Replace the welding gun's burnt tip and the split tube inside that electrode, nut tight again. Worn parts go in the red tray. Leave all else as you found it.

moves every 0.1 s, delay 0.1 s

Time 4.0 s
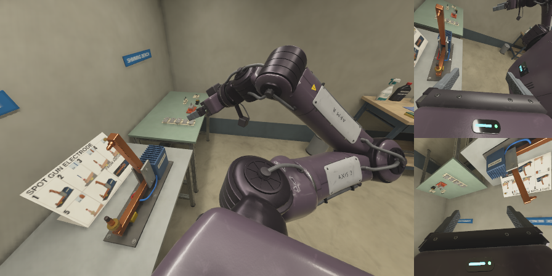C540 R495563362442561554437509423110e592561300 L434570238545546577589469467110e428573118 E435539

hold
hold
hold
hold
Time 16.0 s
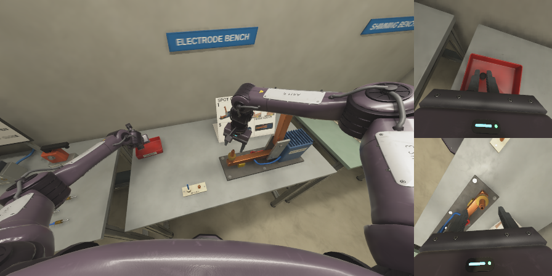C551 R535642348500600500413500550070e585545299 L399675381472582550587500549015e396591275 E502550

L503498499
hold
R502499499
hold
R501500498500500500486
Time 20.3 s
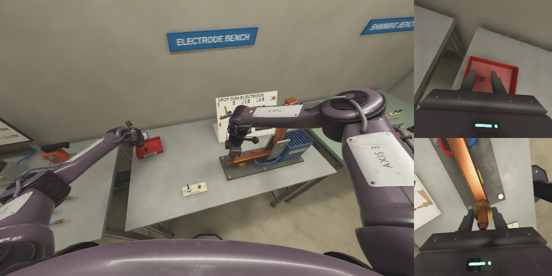C551 R535663348500600500507500400041e579551302 L400672382472582550587500549036e397591276 E502550

R504499501501452499511
R504499502501470499500
R504499502501489500500
hold
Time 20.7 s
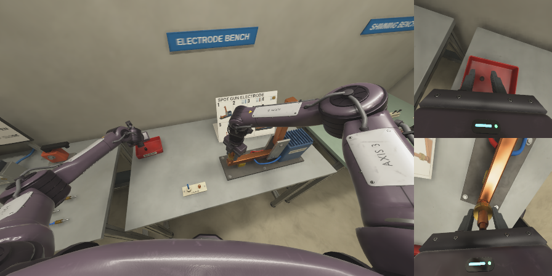C551 R535662348500600500566500425041e577548303 L400672382472582550587500549036e396591276 E502550

hold
hold
hold
hold
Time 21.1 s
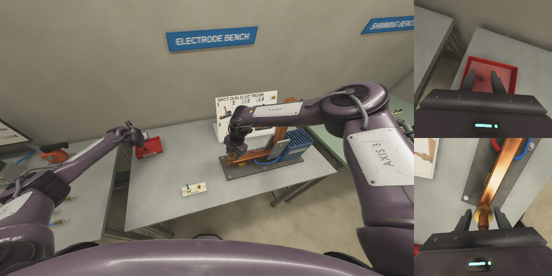C551 R536662348500600500567500426052e577547302 L399672382472582550587500549036e396590275 E502550

hold
hold
L502499499
hold
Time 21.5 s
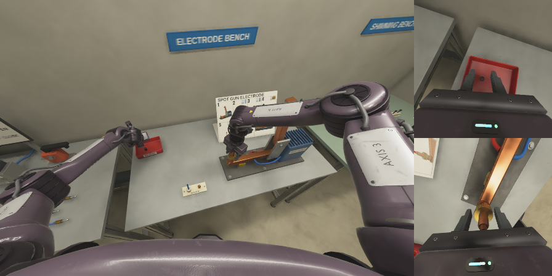C551 R536662348500600501567501426052e577547302 L399672382472582550587500549036e396590276 E502550

hold
R500499498500523500500 L507496497501502500500
R500499498500547500500 L516494496501505500500
R502500498500555500500 L528490494501510500500
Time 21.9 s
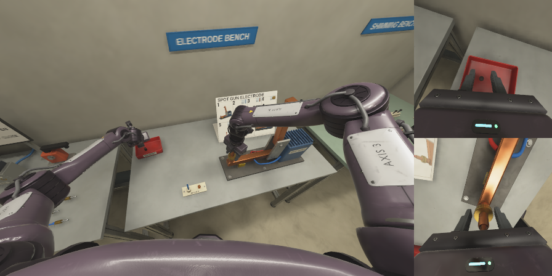C551 R536662348500600501564500423052e577548302 L400672382472582550587500549036e395590275 E502550

R502500498500554500500 L539486492501514500500
R502499498500555500500 L545484490501516500500
R501499499501555501500 L549484490502517500500
R501500499501555501500 L550483490502517500500
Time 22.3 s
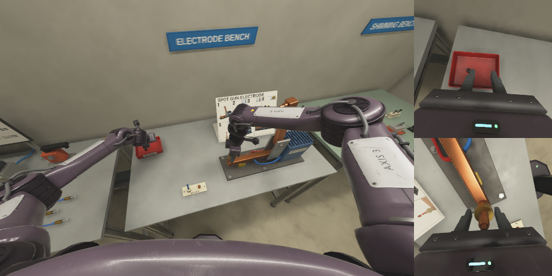C551 R536662348501600500476500403052e581555301 L416666379483581556595499530036e392589273 E502550

R501500498500555500500 L550483490501517500500
R501499498500554500500 L550483490501517500500
R501499499500554500500 L550484490502518500500
R500500499500555500500 L550483489502518500500
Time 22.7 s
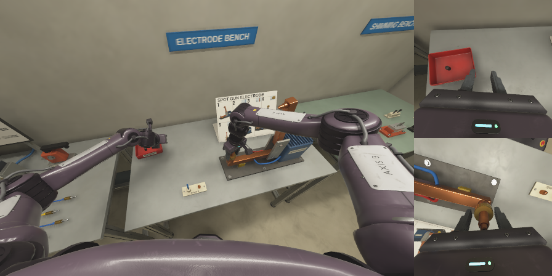C551 R536662348500600500412500452052e583562300 L437659375498580561600499505036e391588272 E502550

R500500498500555500500 L550482489502517500500
R501499498501555500500e499510498 L550483489502517500500
R501499499501555500500 L550484489501517500500
R500500499500555501500 L547484489501517500500
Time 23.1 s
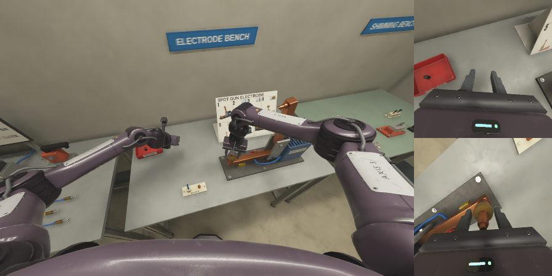C551 R536663348500600499406500534052e584567299 L459653371514578561598500478036e393588275 E502550

R501500498500554500500e498506499 L543485490501515499500
R501499498500554500500e497501501 L531489493501511499500
R500498499501555500500e498499501 L520493494501507500500
R500499499500555500500 L509496496
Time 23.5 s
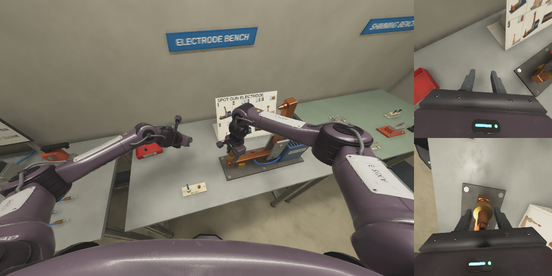C551 R535663348500600499461500592052e584570298 L477647367528577558590500457036e397588279 E502550

R500499499500555500500e496501501 L503498498500501500500
R500500498500555500500e497498501
R500499498500555500500e497500501
R501499499500555500500e497502500
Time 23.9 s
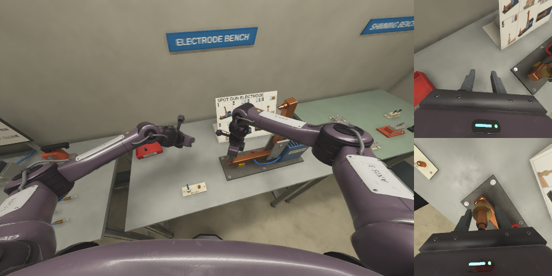C551 R535663348500600500543500590052e584570298 L479646366529577557589500455036e398588280 E502550

R501499499501555500500e497501501
R501500498501555500500e497501501
R501499498500555501500e498498501
R500499499500554501500
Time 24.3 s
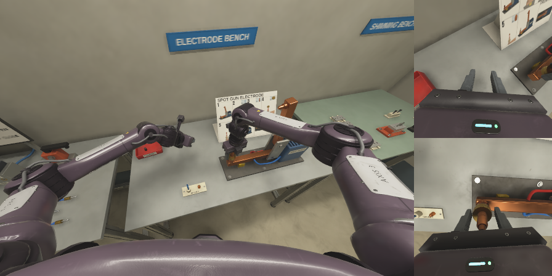C551 R535663348500600500592500538052e585571298 L479646366529577557589500455036e398588280 E502550

R500499499500551500500
R500500498500532500500
hold
hold
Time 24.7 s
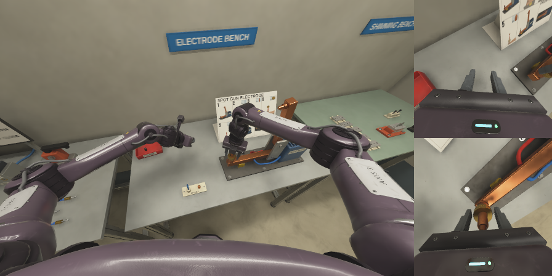C551 R535663348500600500592500461052e584573297 L479646366529577557589500455036e398588280 E502550

R501499498500500500460
R501499498500500500460
R501499498500500500460
hold
R501499498500500500460
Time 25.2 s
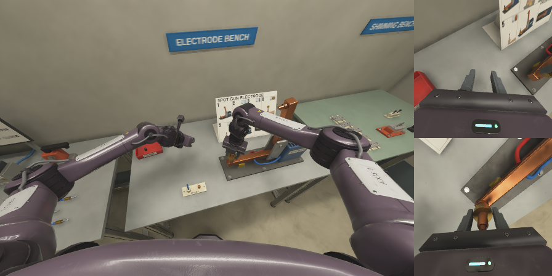C551 R535663348500600500592500460041e584573297 L479646366529577557589500455036e398588280 E502550

hold
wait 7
L500500498
hold
hold
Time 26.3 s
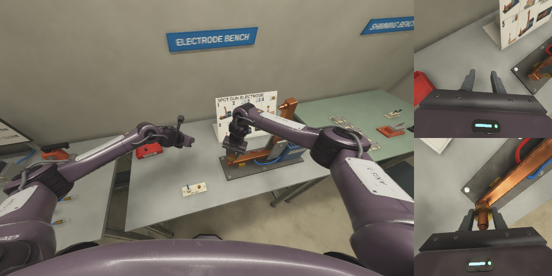C551 R535663348500600500592500460040e585573297 L479647366529577557589500455036e398588279 E502550

hold
R501499499500477500500e497492503
R501499499500453500500
R501499499500445500500
R502499498500445500500
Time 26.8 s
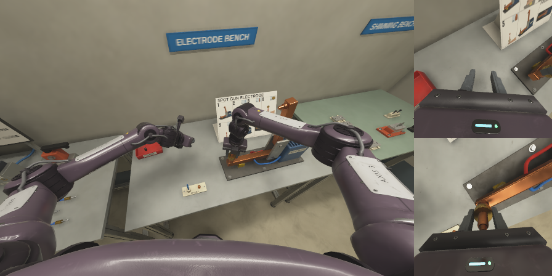C551 R535663348500600500599500483040e584570298 L479647366529577557589500455036e398588280 E502550

R502499498500445500500e495487505
R502499499500445499500
R503499499500445499500
R503499499500445499500
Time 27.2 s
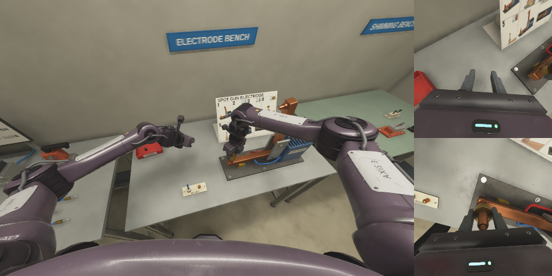C551 R535663348499600500571501570040e584565299 L479646366529577557589500455036e398588280 E502550

R503499499500445499500e492485504
R503499500501446499500
R504499500501446499500
R504499500501445499500
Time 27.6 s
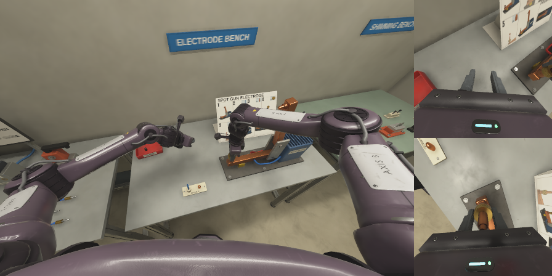C551 R535663348499600499496501600040e583560301 L479647366529577557589500455036e398588280 E502550

R504499501501445499500e490486505
R504499501501445499500e488483504
R503499502501445499500
R503499502501445499500e492492503 L501499500
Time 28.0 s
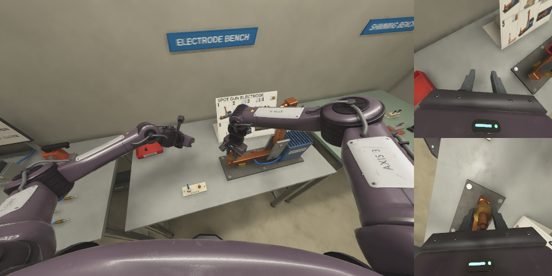C551 R535663348499600499430500572040e580553302 L479647367529577557589500455036e398588280 E502550

R503499502501445499500e496499502
R503499502501445499500e497502501
R503499502501446500500e497499501
R502499502501446500500e498501501
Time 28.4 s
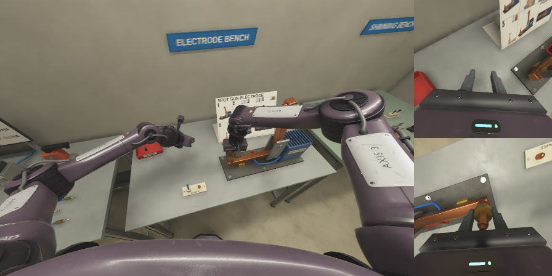C551 R535663348500600499401500486040e578552303 L479647367529577557589500455036e398588280 E502550

R502499502501445500500e499501501
R501499502501445500500e497500501
R501499502501445500500e498501501
R501499502501445500500e499502501
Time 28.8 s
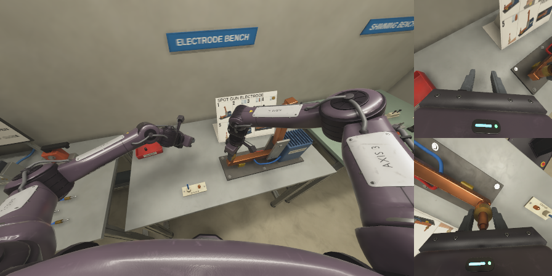C551 R536663348500600499436499424040e578551303 L479647367529577557589500455036e398588280 E502550

R501499501501445500500e498503500
R500499501501445500500
R500499501500445500500e492494502
R500499500500449500512
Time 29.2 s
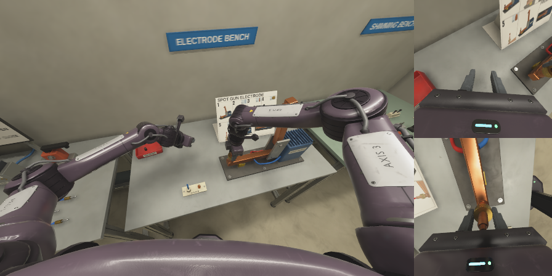C551 R536662348500600500513500401040e578549303 L479646367529577557589500455036e398588280 E502550

R501499500500468500500
hold
hold
hold
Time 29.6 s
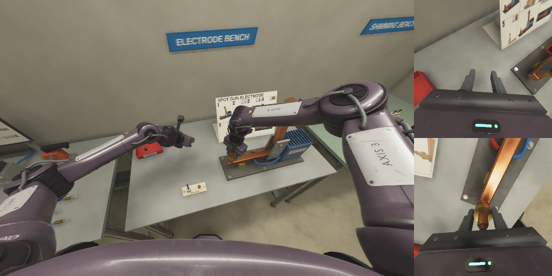C551 R536662348500600500567500426044e576547303 L479646367529577557589500455036e398588280 E502550

hold
hold
hold
hold
hold
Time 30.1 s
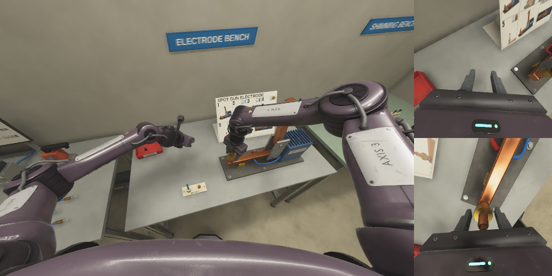C551 R536662348500600500567500425052e576547303 L479646366529577557589500455036e398588280 E502550

R499499499
hold
hold
hold
R501500498501523500500
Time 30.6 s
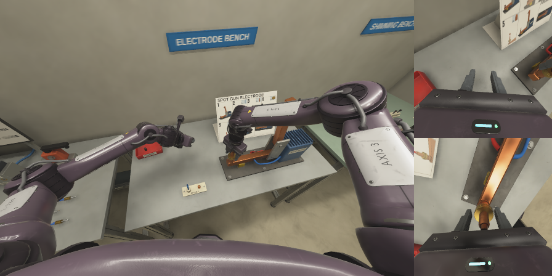C551 R535662348500600500567500425052e575547303 L479646366529577557589500455036e398588280 E502550

R501500498501546500500
R501499498500554500500
R501499498500554501500
R501500498500555501500
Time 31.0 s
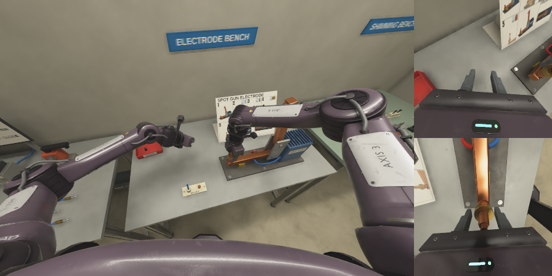C551 R535662348501600500518500402052e578551302 L479646366529577557589500455036e397588280 E502550

R501500499500555500500
R500499498500555500500
R500499498501555500500
R501499498501555500500
